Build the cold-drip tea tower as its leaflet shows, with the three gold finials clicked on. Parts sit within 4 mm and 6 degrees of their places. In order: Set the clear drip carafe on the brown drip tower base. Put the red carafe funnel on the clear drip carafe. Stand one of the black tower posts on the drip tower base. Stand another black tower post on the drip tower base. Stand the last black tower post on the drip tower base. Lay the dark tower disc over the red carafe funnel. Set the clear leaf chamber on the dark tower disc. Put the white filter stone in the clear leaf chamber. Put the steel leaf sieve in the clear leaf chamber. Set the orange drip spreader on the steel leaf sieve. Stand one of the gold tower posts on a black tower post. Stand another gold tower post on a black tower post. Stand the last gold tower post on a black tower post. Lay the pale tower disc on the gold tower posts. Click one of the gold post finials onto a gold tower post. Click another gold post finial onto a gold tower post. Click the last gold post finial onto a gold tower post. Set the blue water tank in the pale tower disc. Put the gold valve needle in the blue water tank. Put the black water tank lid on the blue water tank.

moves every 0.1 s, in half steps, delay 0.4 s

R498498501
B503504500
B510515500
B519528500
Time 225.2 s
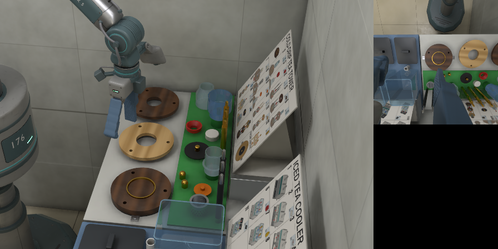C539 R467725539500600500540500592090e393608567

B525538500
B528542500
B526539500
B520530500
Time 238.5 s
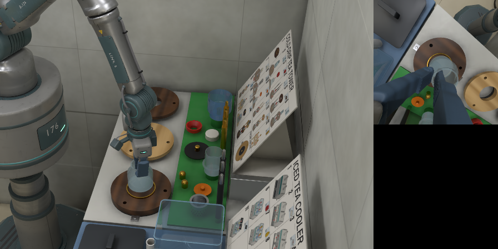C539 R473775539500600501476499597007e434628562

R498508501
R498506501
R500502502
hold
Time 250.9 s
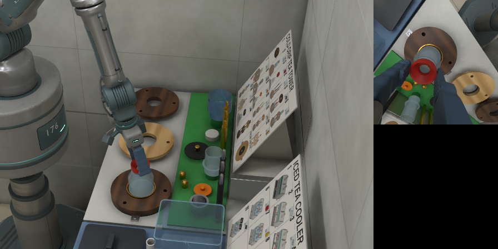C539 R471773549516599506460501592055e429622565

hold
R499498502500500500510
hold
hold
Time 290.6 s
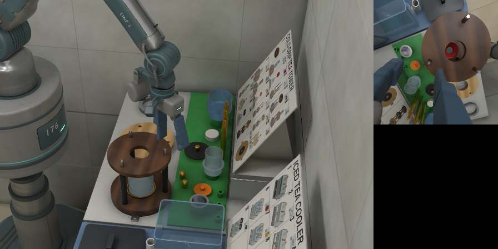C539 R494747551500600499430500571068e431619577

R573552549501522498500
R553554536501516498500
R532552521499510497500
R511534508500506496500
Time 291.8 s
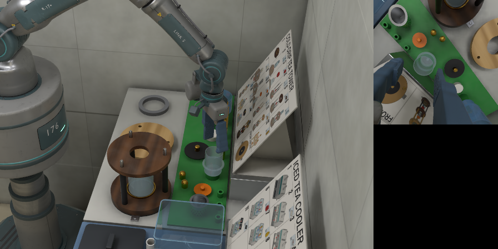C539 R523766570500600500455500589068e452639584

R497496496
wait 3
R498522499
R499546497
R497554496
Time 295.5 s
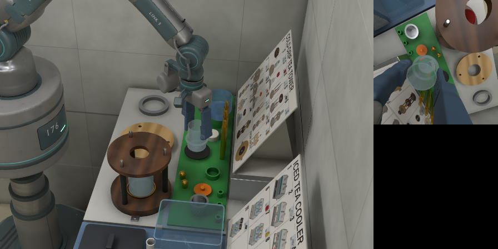C539 R505746560501600500426501567054e435620581

R421452468500464500500
R416458466501464502500
R411468463501466502500
R414494464498468501500
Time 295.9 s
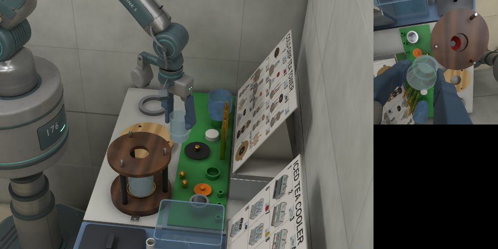C539 R490735554501600500411501545054e421611581

R421520468498472501500
R446540479498480502500
R476544490500488502500
R494530499
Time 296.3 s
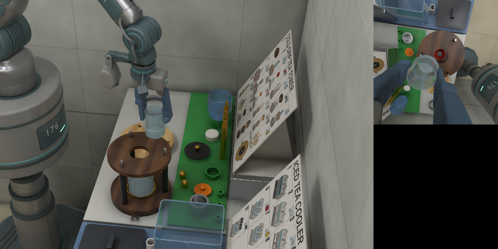C539 R472730546501600501402501521054e408604580

R496508502498498500500
hold
hold
hold
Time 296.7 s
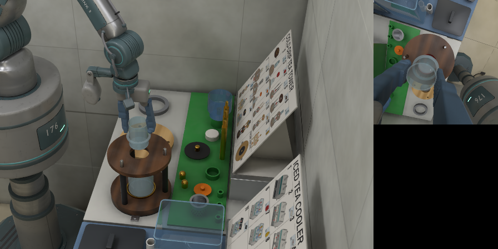C539 R466738543500600501401500511054e409606577

hold
hold
hold
R500498504
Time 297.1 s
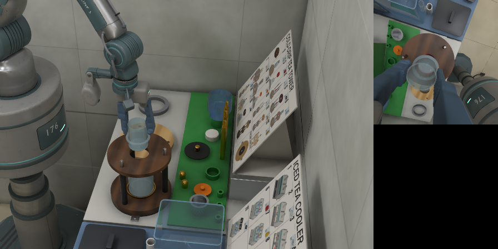C539 R465738543500600500401500510054e408605577

hold
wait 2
R498510500
R498522500
R498524500498500500500
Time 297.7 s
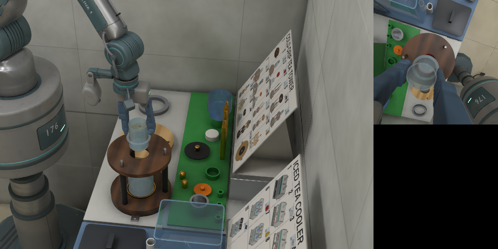C539 R466738544500600500401500510054e409605578

R498514502
R498510502
R498510502
R500512500
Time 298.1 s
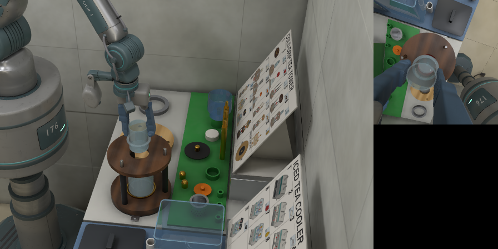C539 R465741543500600500401500510054e411607576

R500514500
R498522502
R496528502
R498526502
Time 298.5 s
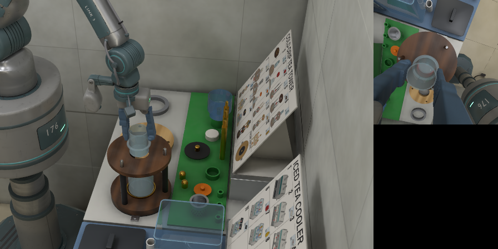C539 R466745543500600499401500510054e413608575

R498518500
R498508500
R498500502
hold
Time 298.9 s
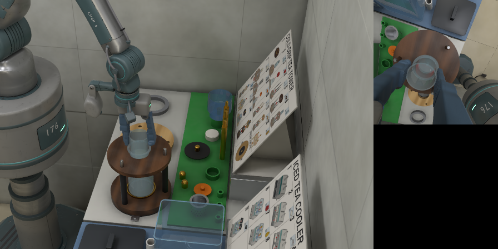C539 R466750543500600499401500510054e416610573

hold
R498500500500500500510
hold
hold
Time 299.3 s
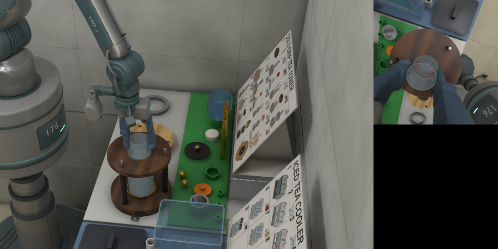C539 R466752543500600499401500511054e417611573

R498498502
R498496502
R496492502
R494486503
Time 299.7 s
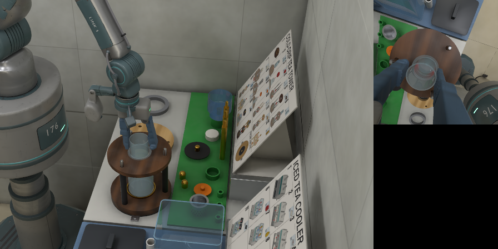C539 R466752543500600499401500511064e417611573

R494464501498500498500
R500442502495502492500
R511426511490506483500
R525424526487510475500
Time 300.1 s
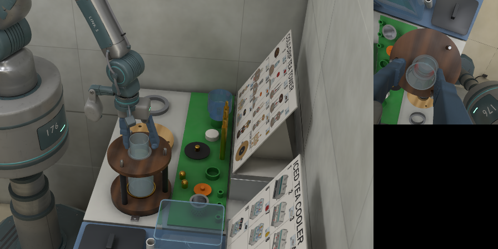C539 R465751544500600499401500511065e416610573

R545448551489512473500
R561478572492512475497
R571506581498514476500
R570524584504518477496
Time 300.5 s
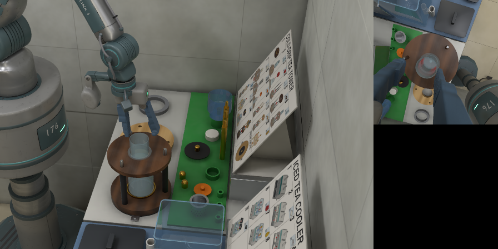C539 R468737546511599493402512514065e405603581

R566534581509522477500
R561538579514524475500
R555540573518526477500
R547540563518526480497
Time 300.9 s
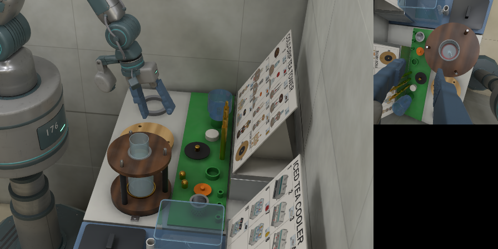C539 R482737562527596487408529524061e407602589

R538532547515520485500
R524522535512514488500
R516516530510510493500
R514514529510508494500
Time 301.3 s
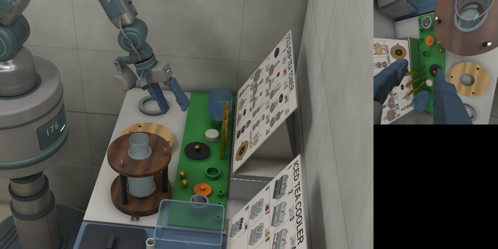C539 R494745576539592492419539544058e417607592

R518514527512508493500
R522524533515512491500
R530534545523518488500
R537540552527522487500
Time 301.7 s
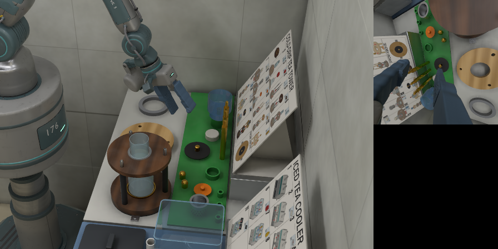C539 R499749582545589494426540554058e422610593

R539542553528522487500
R540542553530522489500
R539544553530520489500
R539548551533520490500
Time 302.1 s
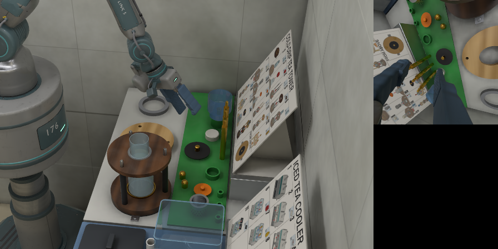C539 R506756591551586501437536569057e431615595

R539552552532518492500
R541558554533518494500
R540566554534516495500
R532564543528512496500
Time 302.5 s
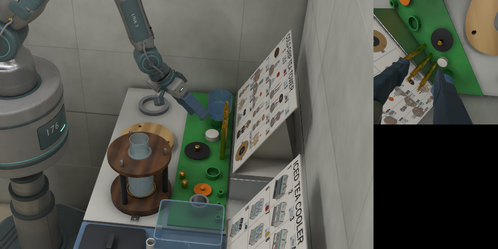C539 R515766602558581511451523584058e443625597

R521556529521510500500
R509534513512506499500
hold
hold
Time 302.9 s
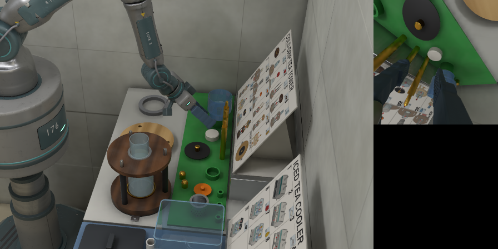C539 R523780613562575522462505592058e455641600

R496496499500500500500
R498498499
hold
hold
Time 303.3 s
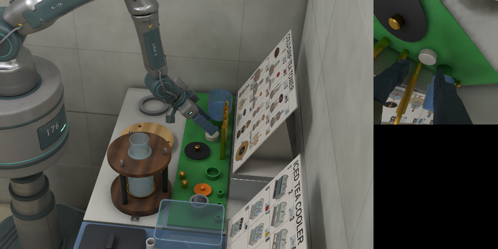C539 R525784615563574524464500593058e458645600

hold
hold
hold
R497496497
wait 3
R506512500
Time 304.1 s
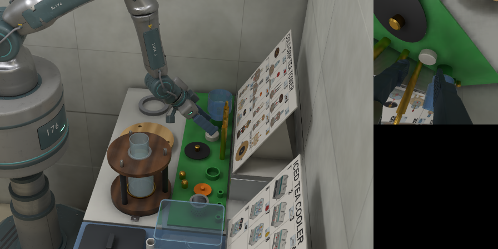C539 R525784615563574524465500593058e458645600

R514528503
R516534504
R516526504
R512520502
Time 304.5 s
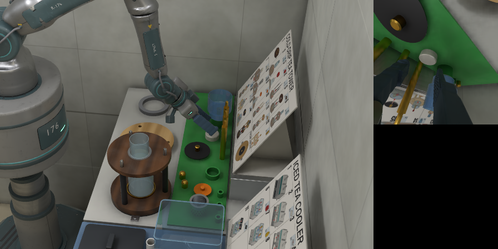C539 R525785615563574524465500593058e458646600

R509516499
R505508498
hold
hold
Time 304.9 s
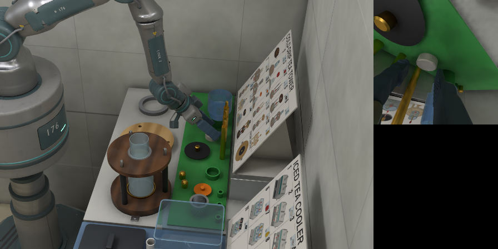C539 R529791616563574524464500593058e462653600

R496498499500500500485
hold
hold
hold
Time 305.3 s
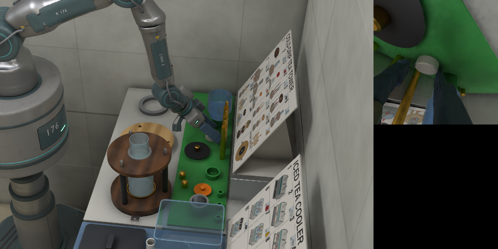C539 R530793616563574524464500593058e462655600

R498496499500500500494
hold
hold
hold
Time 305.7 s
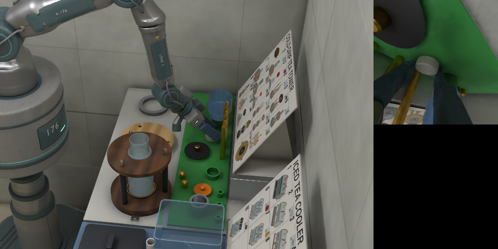C539 R530794616563574524464500593045e462655600

R495476496501500498500
R489452489
R476432474501500498500
R463424458
R454422446502500501500
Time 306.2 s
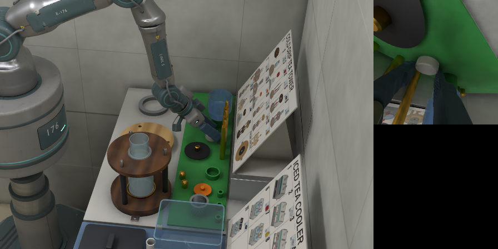C539 R530792615563574524464500593045e462653600

R449422442504500501500
R448424440
R446424438503500499500
R445426435
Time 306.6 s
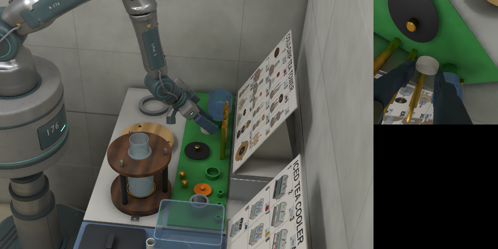C539 R523777608563573524465500594045e454639594

R445426435501500498500
R444428436501500498500
R445430435501500496500
R443432433499502496500
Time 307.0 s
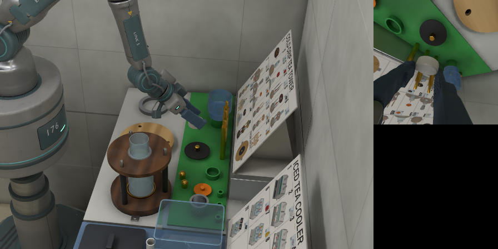C539 R512762594564573526465498594045e440625585

R444434431497502497500
R442436430496504499500
R441440428494506498500
R440446425494508498500
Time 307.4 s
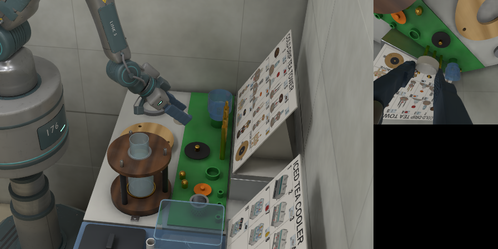C539 R500747580566571526465498594045e424614578

R439452423494508498500
R437470420496512501500
R437494425498514506500
R456522450501508509500
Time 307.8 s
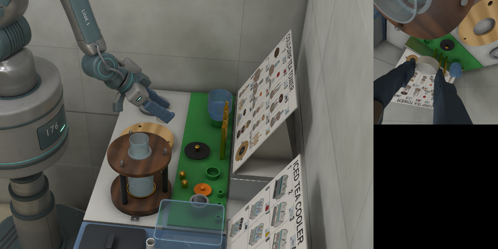C539 R488735565568571521469502595045e407605576

R478538475503502509500
R494528492
R496510499501502502500
hold
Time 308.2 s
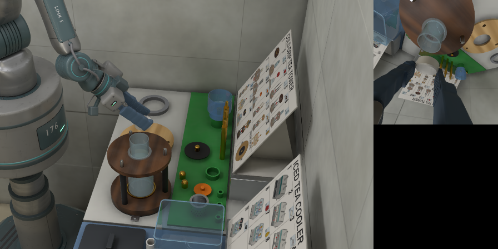C539 R475733551567573515475502597045e399603572

hold
hold
hold
hold
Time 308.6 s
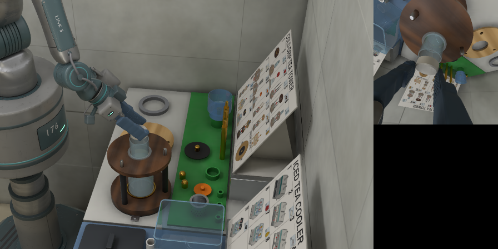C539 R474737549565574516476500597045e401605569

hold
R501498504
hold
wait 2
R498502501502500500500
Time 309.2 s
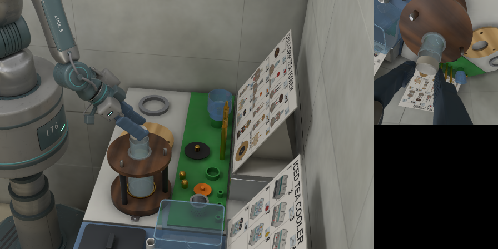C539 R475737549565574516476500597045e402605569

R496506499
R498510500
R498508500
R498508501
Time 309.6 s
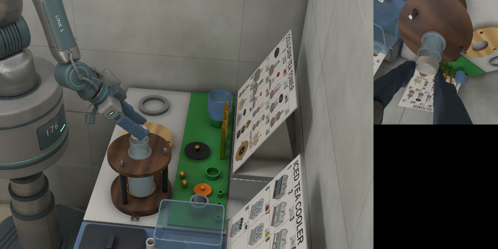C539 R475738550565574517476499597045e402605569

R498508501
R500506502502500500500
hold
hold
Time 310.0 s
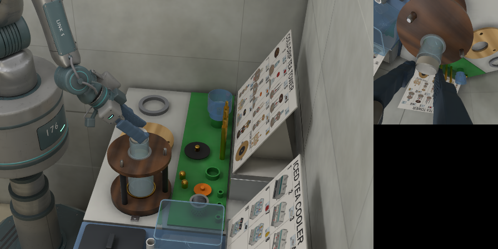C539 R475740549565574517476499597045e403607567

hold
R498496502498500500511
hold
hold
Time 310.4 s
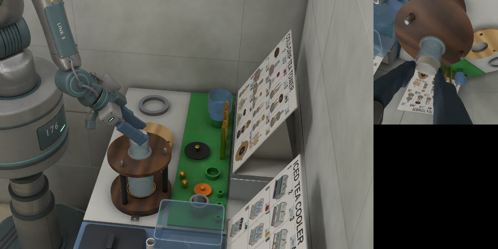C539 R475741549565574518476498597045e404607566

hold
hold
hold
R499496504
R499492506
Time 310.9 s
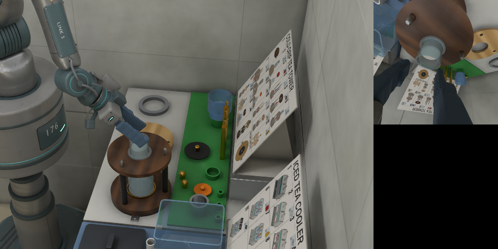C539 R475741549565574517476499597056e404607566

R499478506497500497500
R501456502489500495500
R516450494478500497500
R540462484469498500500
